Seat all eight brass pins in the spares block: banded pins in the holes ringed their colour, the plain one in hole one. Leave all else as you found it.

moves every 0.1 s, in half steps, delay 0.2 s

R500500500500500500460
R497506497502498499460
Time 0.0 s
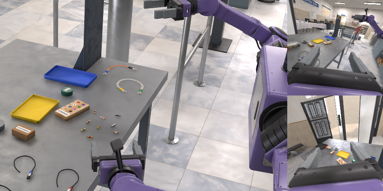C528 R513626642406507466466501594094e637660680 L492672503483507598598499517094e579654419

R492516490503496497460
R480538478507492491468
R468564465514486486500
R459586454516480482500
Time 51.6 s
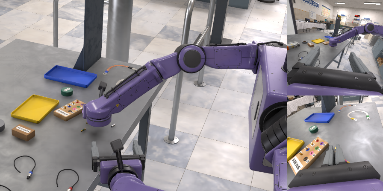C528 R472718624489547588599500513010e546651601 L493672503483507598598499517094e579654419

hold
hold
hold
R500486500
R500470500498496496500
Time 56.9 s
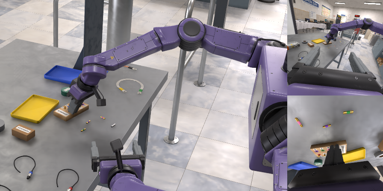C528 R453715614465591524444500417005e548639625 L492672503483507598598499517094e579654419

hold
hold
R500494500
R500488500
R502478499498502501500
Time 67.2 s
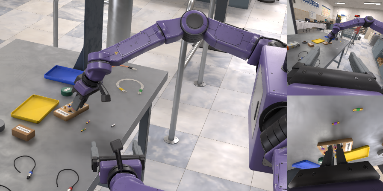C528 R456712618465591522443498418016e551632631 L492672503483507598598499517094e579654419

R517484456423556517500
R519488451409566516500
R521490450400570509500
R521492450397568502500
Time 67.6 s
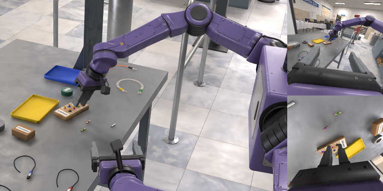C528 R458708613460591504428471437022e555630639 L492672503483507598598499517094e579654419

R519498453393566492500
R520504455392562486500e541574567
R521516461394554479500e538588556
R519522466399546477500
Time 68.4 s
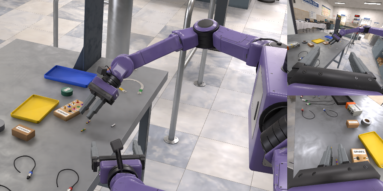C528 R465710597446558439418480553022e568654663 L492672503483507598598499517094e579654418

R503504497487504495500
hold
R500502500498500501500
R500500500
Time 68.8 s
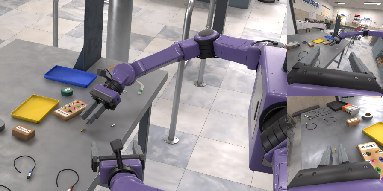C528 R466712595445548431422500562022e571662664 L492672503483507598598499517094e579654419

hold
hold
hold
hold
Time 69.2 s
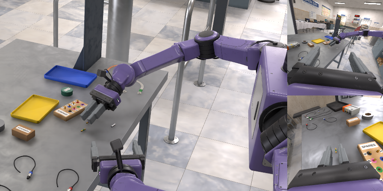C528 R466712595445547431422500562022e571663664 L492672503483507598598499517094e579654419

hold
R498508496
R494514492
R492522486500502500500
R492524486
R494522492
R498518496
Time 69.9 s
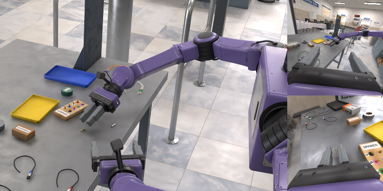C528 R465715593445547431422500563022e570665662 L492672503483507598598499517094e579654418

R500512500
R500508500
hold
hold
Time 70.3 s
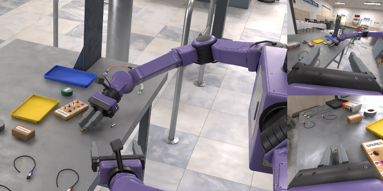C528 R465718592445547431422500563022e569666661 L492672503483507598598499517094e579654418

hold
R500500500500500500478
hold
hold
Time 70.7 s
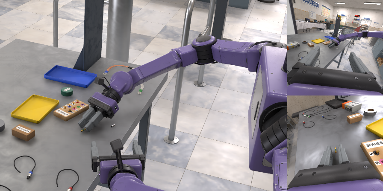C528 R465718593444547431422500563018e569667661 L492672503483507598598499517094e579654419

hold
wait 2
R500486500
R501470502505500502500
R499444509518494508500
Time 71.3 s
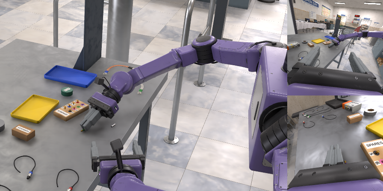C528 R465718592445547431422500563004e569666661 L492672503483507598598499517094e579654418

R499432518536488513500
R495436530560478519500
R492454542579468524500e480386484
R490476550592458525500e477394471
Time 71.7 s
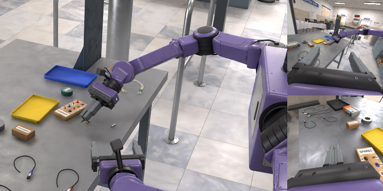C528 R464707595445556438419481556004e568654663 L493672503483507598598499517094e579654419

R489490557600452521500e475410461
R491498556599448515500e471426451
R489500557600444511500
R489506557598440503500
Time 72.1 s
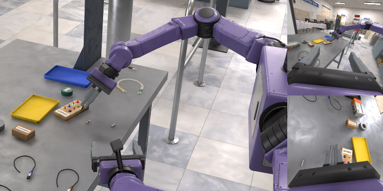C528 R463704604449576460415450516004e565640659 L492672503483507598598499517094e579654419

R489512557596438497500
R490518554590438489500
R490522550584440484500
R492522542570448482500
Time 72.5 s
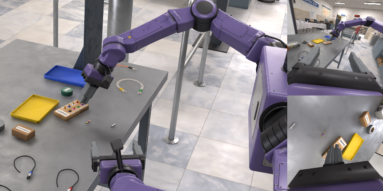C528 R461705614456589493422458453004e560630649 L492672503483507598598499517094e579654419

R494518533556458483500
R497514523538472487500
R499510513523484493500
R500506504509492496500
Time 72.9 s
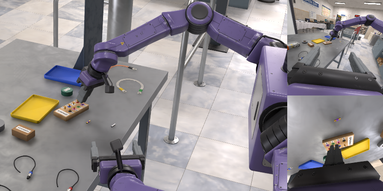C528 R459709622464591521442495419004e554629635 L492672503483507598598499517094e579654418

R501502502504498498500
hold
hold
hold
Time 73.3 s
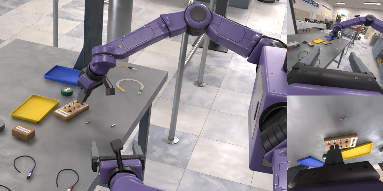C528 R459710623465590524444500417004e553629634 L492672503483507598598499517094e579654418

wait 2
R500506500
R500514500
R500520500
R502520499
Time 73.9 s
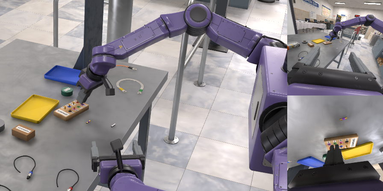C528 R459710623465590524444500417004e553630634 L492672503483507598598499517094e579654418

R502516499
R502512499
R500508500
hold
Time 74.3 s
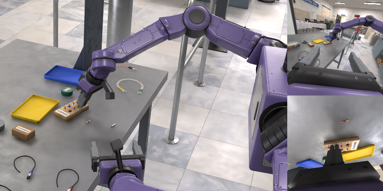C528 R459714623465590524444500417004e552631634 L492672503483507598598499517094e579654419

R500504500
R500504500
R500506500
hold
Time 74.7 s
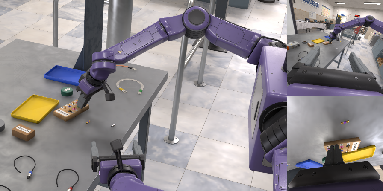C528 R459715623465590524444500417004e552632634 L492672503483507598598499517094e579654419

R500504500
hold
hold
hold
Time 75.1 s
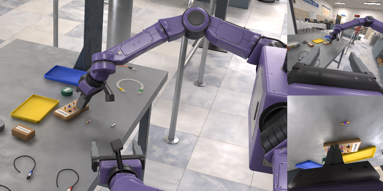C528 R459715623465590524444500417004e552632634 L492672503483507598598499517094e579654419

R500500500500500500510
hold
R500498500
R500492500
R502484499
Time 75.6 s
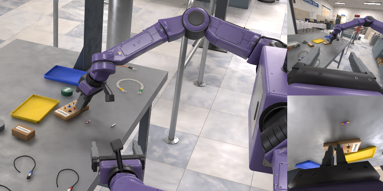C528 R459715623465590524444500417014e552633634 L492672503483507598598499517094e579654418

R503472497494504502500
R504464494484510504508
R507466486464522508500
R511474480444536510500
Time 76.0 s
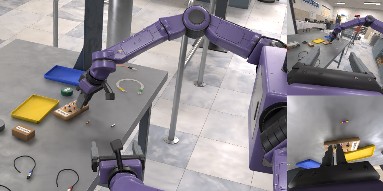C528 R459712622464591523443498418014e553630635 L492672503483507598598499517094e579654419

R516482472424550510500
R517488469410560507500e542526585
R519490468402564499500e543540584
R520492470397562493500e546554580
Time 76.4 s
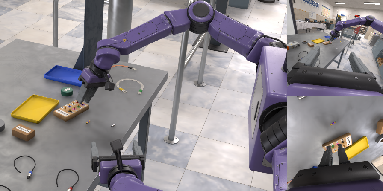C528 R461708619462592502429472435022e557630644 L492672503483507598598499517094e579654419

R519498473396558485500
R518506475397556476500
R518516480401550470500
R516524482406542467500
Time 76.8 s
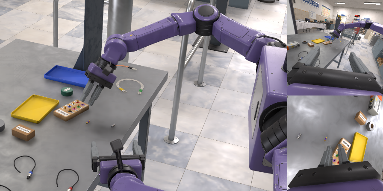C528 R465706612458580457411454501022e567643661 L493672503483507598598499517094e579654418

R514526488420532468500
R511524491435524473500
R508516492456514482500
R507512495474508489500
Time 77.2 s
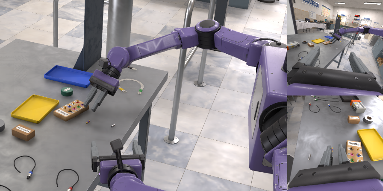C528 R468710609457556430411486543022e571657665 L492672503483507598598499517094e579654418

R501504497487504495500
R502504499
hold
hold
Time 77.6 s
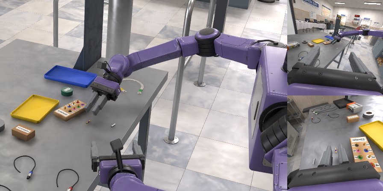C528 R469712609457547423413500549022e571661665 L492672503483507598598499517094e579654419

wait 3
R498506494
R496514491
R496522484
R494524485500502500500
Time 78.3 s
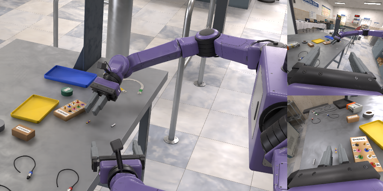C528 R468713608457547423413500549022e571662664 L493672503483507598598499517094e579654419

R496522491
R498518496e500518496
R502512499
R500508500
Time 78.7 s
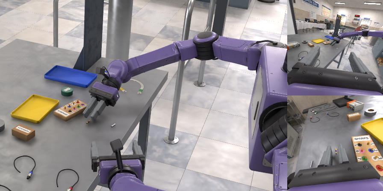C528 R468717606456547423413500550022e570664663 L492672503483507598598499517094e579654418

hold
R500502500
hold
R500500500500500500478
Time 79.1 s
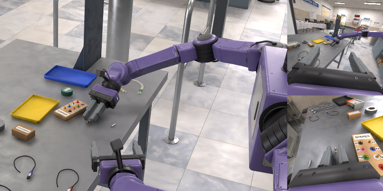C528 R468718606456547423413500550022e570666662 L492672503483507598598499517094e579654419

hold
hold
hold
hold
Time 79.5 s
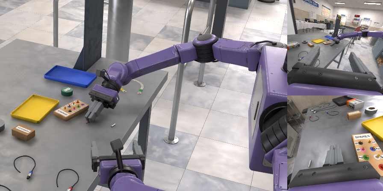C528 R468718606456547423413500550004e570666662 L492672503483507598598499517094e579654418

hold
R501486502501500502500
R501468502503500503500
R499444507516496508500
R498432512532490515500
R496436521556480525500
R494454528575470530500
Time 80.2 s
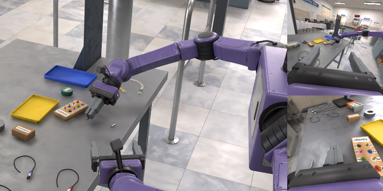C528 R467712607455550426413494548004e571659665 L492672503483507598598499517094e579654419

R491474536587462531500
R489488537592456529500
R490498539594452524500
R490502539595448519500
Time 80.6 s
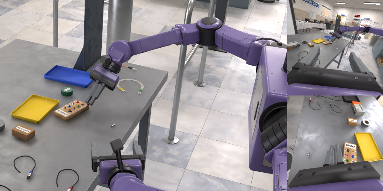C528 R466704612456572446410460519004e569645663 L493672503483507598598499517094e579654419

R490506539594446513500e467432447
R490512539594444507500
R490518539591444499500
R491522536584446493500
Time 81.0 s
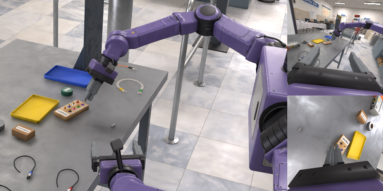C528 R464704619459589481419454463004e563633655 L492672503483507598598499517094e579654419

R491520532571454488500
R493518525556464488500
R495514515537476491500
R499510507524486495500
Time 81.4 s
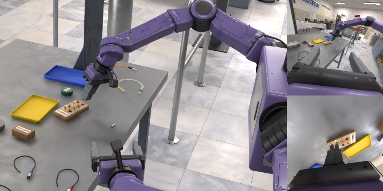C528 R463708626463592514438487423004e557629643 L492672503483507598598499517094e579654419

hold
R501502502504498498500
hold
hold
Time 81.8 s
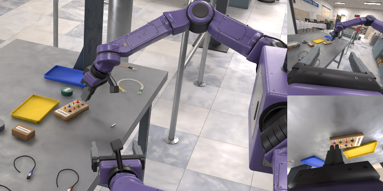C528 R462709627464590524444500417004e556629640 L492672503483507598598499517094e579654419

hold
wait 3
R502506499
R502514499
R502520499
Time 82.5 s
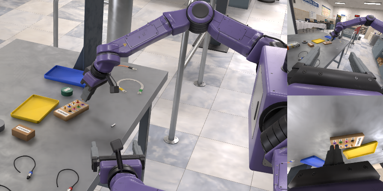C528 R462710627465590524444500417004e555629640 L492672503483507598598499517094e579654418

R500518500
R500514500
R501512502
R501510502
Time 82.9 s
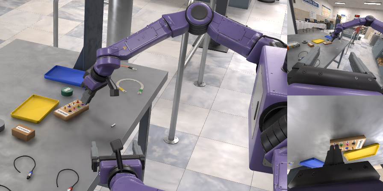C528 R462713627465590524444500417004e555630640 L492672503483507598598499517094e579654419

R500506500
R500504500
R500504500
R500506500
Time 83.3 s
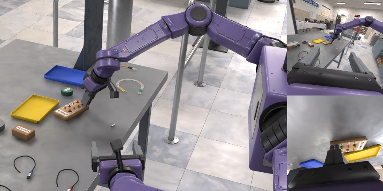C528 R462714627465590524444500417004e555631640 L492672503483507598598499517094e579654419

hold
hold
R500500500
hold
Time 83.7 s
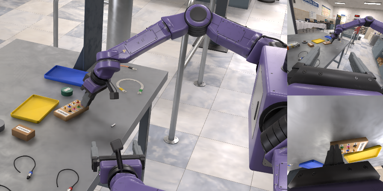C528 R462715627465590524444500417004e554632640 L492672503483507598598499517094e579654419

hold
R500500500500500500510
hold
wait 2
R500496500
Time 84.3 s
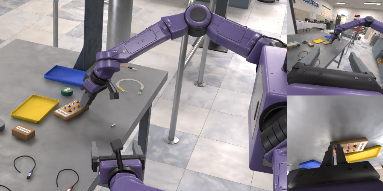C528 R462715627465590524444500417014e554632640 L492672503483507598598499517094e579654419

R500488500
R504476500
R509460501501500502500
R521448498504500505540
R534440499506500508540
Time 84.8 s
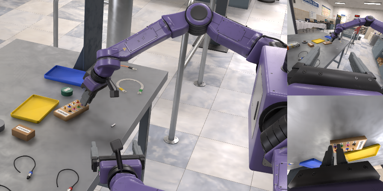C528 R463713627464590524444500417014e555631640 L492672503483507598598499517094e579654419

R553440497507500512540
R568442496511500515540
R578450494511500517540
R578458494514500518500
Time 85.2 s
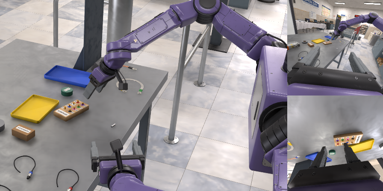C528 R471701627458586528445500417082e563618645 L492672503483507598598499517094e579654419

R571468494511500515500
R559478495510500513500
R542488498506502508500
R528496499505502507500
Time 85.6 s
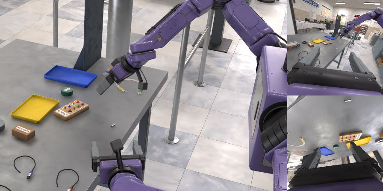C528 R483694626449579533445500416094e571610648 L493672503483507598598499517094e579654419

R515498500
hold
hold
hold
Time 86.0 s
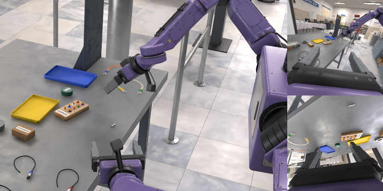C528 R488693625446576536445500417094e575606649 L492672503483507598598499517094e579654419

hold
hold
hold
hold
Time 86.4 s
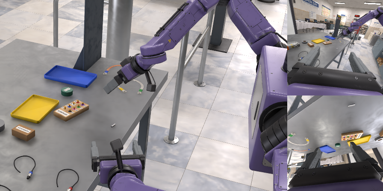C528 R488693625446576536444500417094e575606649 L492672503483507598598499517094e579654419

hold
hold
hold
hold
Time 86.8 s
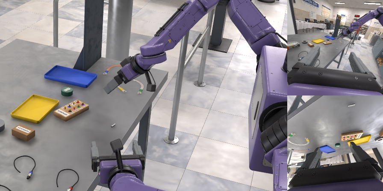C528 R488693625446576536444500417094e575606649 L492672503483507598598499517094e579654419

done
